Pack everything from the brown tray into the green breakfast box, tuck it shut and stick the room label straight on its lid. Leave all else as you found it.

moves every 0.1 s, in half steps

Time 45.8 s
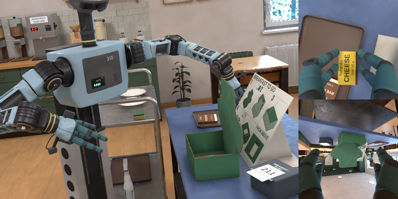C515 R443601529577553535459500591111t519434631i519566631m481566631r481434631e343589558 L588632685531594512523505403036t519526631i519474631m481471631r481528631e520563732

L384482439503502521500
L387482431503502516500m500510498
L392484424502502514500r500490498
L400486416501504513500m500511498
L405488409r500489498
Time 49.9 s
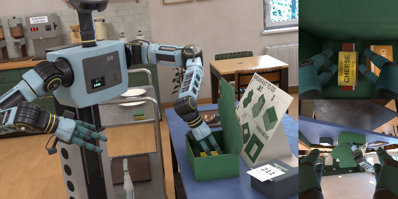C515 R443601529577553535459500591111t519434631i519566631m481566631r481434631e343589558 L544649590544590502504500400063t519540631i519460631m481469630r481531630e536568656

Lm500492501r500508501
Lm500492501r500508501
Lm500494501r500506501
hold
L499498503r500504500
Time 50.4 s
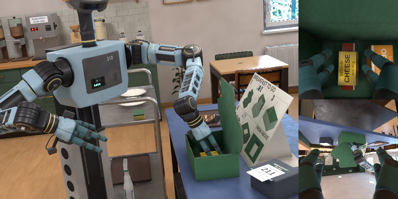C515 R442601529577553535459500591111t519434631i519566631m481566631r481434631e343589558 L544649590544590502504500400064t519540631i519460631m481460631r481539631e536568656

L499490503
L495452503r500503500
L488412503r500503500
Re501498497 L481386511500494500500r500501500e508440518
L479388525500488500500r500499500e508440523
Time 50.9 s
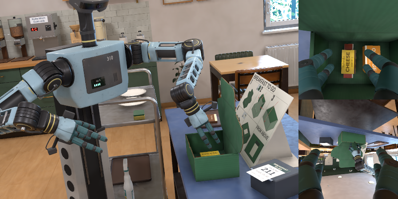C515 R443601529577553535459500591111t519434631i519566631m481566631r481434631e343589558 L542634590544590502505500400065t519540631i519460631m481460631r481542631e537561659

L474418549500474500500
L476454571501464502500
L475480584503456501500
L475492589503454501500
L473496590503454501500
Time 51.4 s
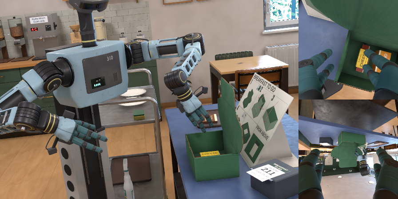C515 R443601529577553535459500591111t519434631i519566631m481566631r481434631e343589558 L536625607542590514533499406065t519540631i519460631m481460631r481541631e540556667

L474496591503454501500
L475496593503452501500
L478496594503452501500
L484496598503452501500
L489498604503454501500
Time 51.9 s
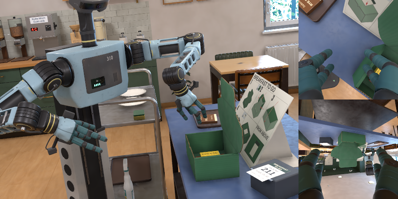C515 R442601529577553535459500591111t519434631i519566631m481566631r481434631e343589558 L531624627534590528564499423065t519540631i519460631m481460631r481541631e541557679

L498500614503454501500
L507500620503454501500
L519502626503456501500
L528504628502460499500
L537508628502464499500
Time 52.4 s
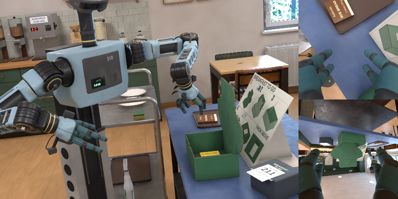C515 R443601529577553535459500591111t519434631i519566631m481566631r481434631e343589558 L535625655523590537586499448065t519540631i519460631m481460631r481541631e538559705

L545508625502466499500
L548510623503468501500
L548510623503470501500
L549510625502470499500
L551508624502470499500
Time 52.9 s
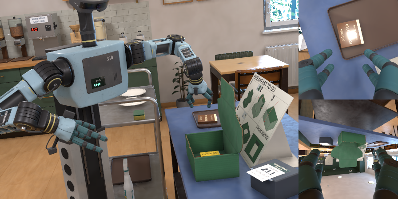C515 R443601529577553535459500591111t519434631i519566631m481566631r481434631e343589558 L546627682513590541596500471065t519540631i519460631m481460631r481541631e522562730

L551508624502470499500e424516564
L547514620502472499500
L540536601502476499500
L528556575502482499500
L517548545
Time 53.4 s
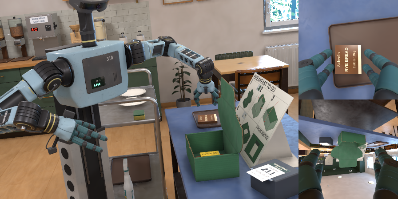C515 R443600529577553535459500591111t519434631i519566631m481566631r481434631e343589558 L555634704504590543599501489065t519540631i519460631m481460631r481541631e510564740

L505526520501496497500
hold
hold
L499498503
L499500503t500506500i500494500m500494500r500506500
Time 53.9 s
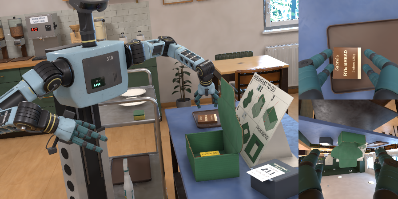C515 R443601529577553535459500591111t519434631i519566631m481566631r481434631e343589558 L556636705505590544599500490065t519540631i519459631m481460631r481541631e510564740

L499510503t500518500i500482500m500482500r500518500
L498520501t500522500i500478500m500477500r500522500
L498526501
L498526501
L498526501
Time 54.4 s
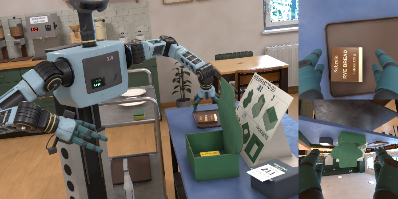C515 R443601529577553535459500591111t519434631i519566631m481566631r481434631e343589558 L556641706504590544599500490110t519563631i519437631m481437631r481563631e511564739

L498526501
L498528501
L498530501
L500532500
L502532499
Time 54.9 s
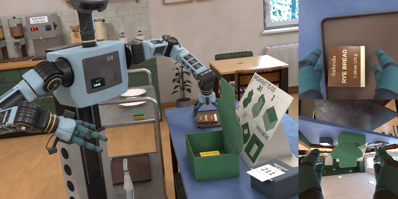C515 R443601529577553535459500591111t519434631i519566631m481566631r481434631e343589558 L556648705505590544599500490111t519563631i519437631m481436631r481564631e514564738

L508524498
L513512499
L511510499
L505512502
L501510502
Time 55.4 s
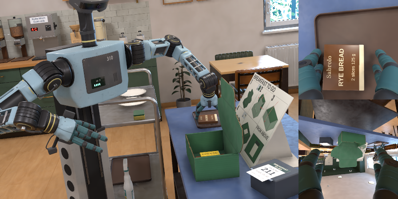C515 R443601529577553535459500591111t519434631i519566631m481566631r481434631e343589558 L558651705504590544599501490111t519563631i519437631m481434630r481564631e517564735

Lm500502501
L499508503m500503501
hold
Lm500504501
L496502502m500505502
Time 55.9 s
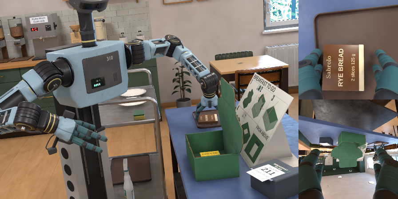C515 R443601529577553535459500591111t519434631i519566631m481566631r481434631e343589558 L558651705503590544599502490111t519563631i519437631m481434630r481564631e517564735

L495486503
L495464503m500505502
L495448503m500504501e472504520
L492442502m500500499
L490442502m500498499
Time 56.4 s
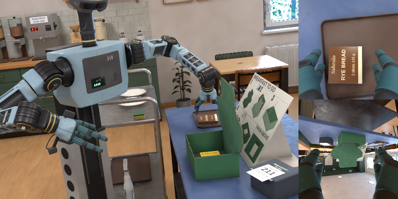C515 R443601529577553535459500591111t519434631i519566631m481566631r481434631e343588558 L557642705505590543599500490111t519563631i519437631m481439631r481564631e513564738

L490442502
L492442502
L492444502
L495462503
hold
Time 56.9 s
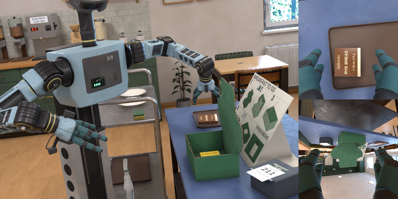C515 R443601529577553535459500591111t519434631i519566631m481566631r481434631e343588558 L556631705505590543599499490111t519563631i519437631m481437631r481564631e508564741

hold
L498498501
hold
L498502501
L501518502
L503534501
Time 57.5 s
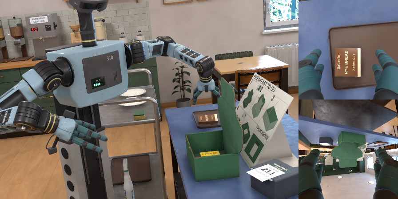C515 R443601529577553535459500591111t519434631i519566631m481566631r481434631e343588558 L556632706505590544599500490111t519563631i519437631m481437631r481564631e509564741

L503530501
L500516500
hold
hold
hold
L498524501
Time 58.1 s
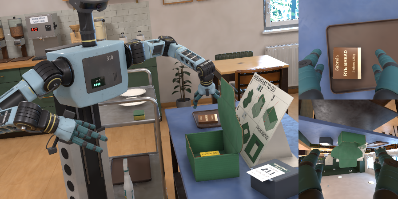C515 R443601529577553535459500591111t519434631i519566631m481566631r481434631e343588558 L556636705505590544599500490111t519563631i519437631m481437631r481564631e510564740

L500550500
L500564500
L499560503
L501546502
L504530500
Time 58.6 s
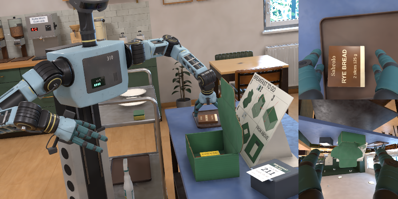C515 R443601529577553535459500591111t519434631i519566631m481566631r481434631e343588558 L556648705504590544599500490111t519563631i519437631m481437631r481564631e515564737

L509516500
L511510499
L509510500
L504512500
hold
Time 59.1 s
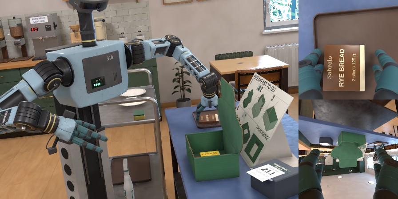C515 R443601529577553535459500591111t519434631i519566631m481566631r481434631e343588558 L559651705504590544599500490111t519563631i519437631m481436631r481563631e517564735

L498504501
Lm500501501
hold
hold
Lt500488500i500511500m500512500r500488500
hold
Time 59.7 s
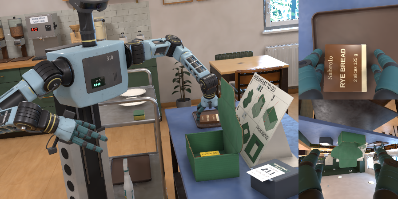C515 R443601529577553535459500591111t519434631i519566631m481566631r481434631e343588558 L559652705505590544599500490099t519557632i519442632m481441632r481558631e518564735

Lt500492500i500508500m500499500r500492500
Lt500497501i500506501m500506501r500494501
Lt500494501i500512502m500514502r500487502
L498498501t500486501i500522501m500526501r500477501
Lt500487500i500520500m500525500r500477500
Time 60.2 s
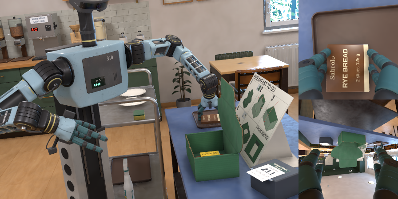C515 R443601529577553535459500591111t519434631i519566631m481566631r481434631e343588558 L559652705505590544599500490067t519543633i519460633m481446632r481552632e518564735

hold
Lt500510498i500485498m500502499r500499499
Lm500503499
Lt500511499
Lm500505500r500497500
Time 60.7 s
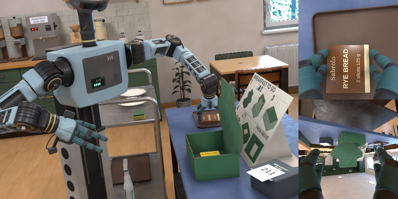C515 R443601529577553535459500591111t519434631i519566631m481566631r481434631e343588558 L559652705505590544599500490084t519551631i519451632m481446630r481554630e518564735

Lr500496500
Lm500505500r500495501
L498478501r500494501
L498444501m500506501
L493416490500502500500r500493501
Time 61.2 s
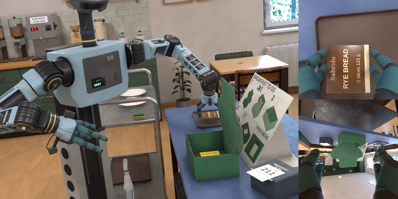C515 R443601529577553535459500591111t519434631i519566631m481566631r481434631e343588558 L559646705505590544599500490086t519552631i519449631m481447630r481554630e516564736

L487406471500506500500m500507501r500493501e480504514
L478420442500514500500m500507501r500492501
L469444413501520502500
L462466394501524502500m500508502r500491502
L460478384501526502500
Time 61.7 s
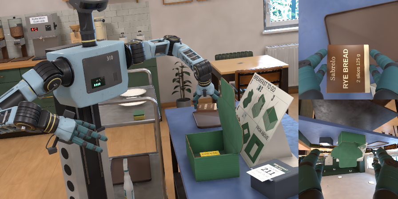C515 R443601529577553535459500591111t519434631i519566631m481566631r481434631e343589558 L553632688511590543597500477087t519552631i519449631m481446631r481553631e518563734

L457484383500528500500m500509502r500491502
L457484383500528500500r500490501
L457482383498528501500m500510501r500490501
L455482384499528503500e565484402
L457484383499528503500m500511501r500489501e555482391
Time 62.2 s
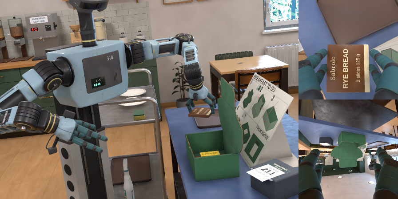C515 R443601529577553535459500591111t519434631i519566631m481566631r481434631e343588558 L544628662520589540590500456087t519552631i519449631m481446631r481553631e533561716

L461484382498530501500e549482387
L464486380498532501500m500512501e539484385
L468486378498536501500r500488501
L475490379498538501500
L482490380498542501500m500513501
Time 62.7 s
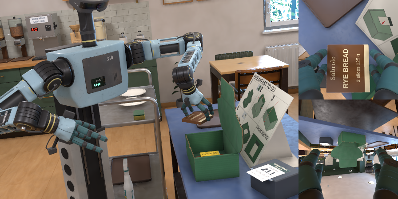C515 R443601529577553535459500591111t519434631i519566631m481566631r481434631e343589558 L538626634529589534575501434087t519552631i519449631m481447631r481553631e541557690

L489494386498544501500r500487501
L496496392498544501500
L500498396498544501500
L507498400496544500500m500514501r500486501
L507500402496544500500m500514500
